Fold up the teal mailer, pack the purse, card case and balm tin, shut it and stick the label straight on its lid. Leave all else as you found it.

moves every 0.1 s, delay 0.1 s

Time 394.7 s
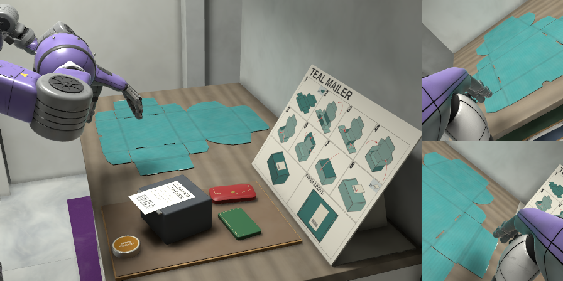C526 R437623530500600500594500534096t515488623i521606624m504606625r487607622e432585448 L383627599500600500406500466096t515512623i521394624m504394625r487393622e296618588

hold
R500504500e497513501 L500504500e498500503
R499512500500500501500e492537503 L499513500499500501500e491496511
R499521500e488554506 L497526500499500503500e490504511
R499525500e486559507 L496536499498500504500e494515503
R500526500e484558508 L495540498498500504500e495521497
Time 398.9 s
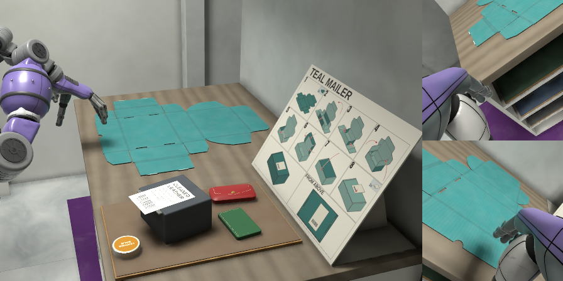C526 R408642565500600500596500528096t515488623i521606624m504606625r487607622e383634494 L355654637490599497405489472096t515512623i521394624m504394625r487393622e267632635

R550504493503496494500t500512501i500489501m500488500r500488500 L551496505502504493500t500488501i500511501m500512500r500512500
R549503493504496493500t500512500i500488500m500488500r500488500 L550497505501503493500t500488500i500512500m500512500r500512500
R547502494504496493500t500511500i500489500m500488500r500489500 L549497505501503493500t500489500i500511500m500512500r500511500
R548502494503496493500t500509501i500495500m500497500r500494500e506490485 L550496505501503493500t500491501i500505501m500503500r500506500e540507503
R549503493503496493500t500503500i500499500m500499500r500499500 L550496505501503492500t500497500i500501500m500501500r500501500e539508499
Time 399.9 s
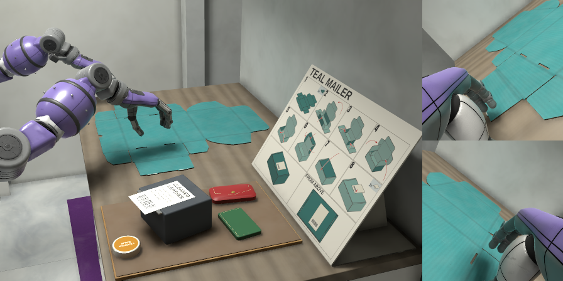C526 R457645559520597511589477540052t516516625i521582626m504585625r488587622e389625482 L406651642513599500402513484052t516483624i521418626m504415625r488413622e310636642

R548502493504495493500 L549497504501503493500
R549503493503496493500 L551497505501503492500
R548503494503496493500 L550497505501503492500
R544503495503496493500 L549497505502504492500
R528501496502498495500 L549497504502504492500
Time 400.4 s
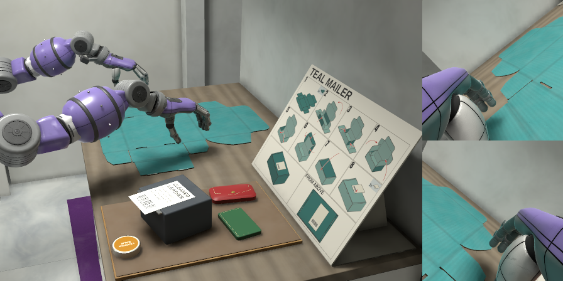C526 R486647555531593519580464547063t515508625i521586626m504586625r488586622e395618487 L437649644527596501404527490063t515492624i521414626m504414625r488414622e330633638

R510500498 L549497504501503492500
L551497505501503492500
L546498504501503493500
L528498502501501495500
L510499500501500498500
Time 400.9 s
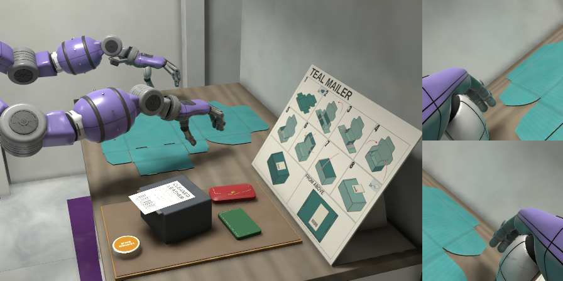C526 R494647554534592521578460548063t515508625i521586626m504586625r488586622e397615490 L464647646539592500408539497063t515492624i521414626m504414625r488414622e351622632

L501500500
hold
hold
hold
hold
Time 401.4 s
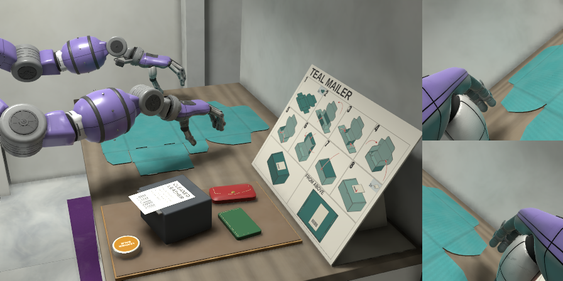C526 R494647554534592521578460548063t515508625i521586626m504586625r488586622e397615490 L466647647541591501409541498063t515492624i521414626m504414625r488414622e353621631

L501501499
hold
hold
hold
R500511499 L500510500
R500521499 L501521500
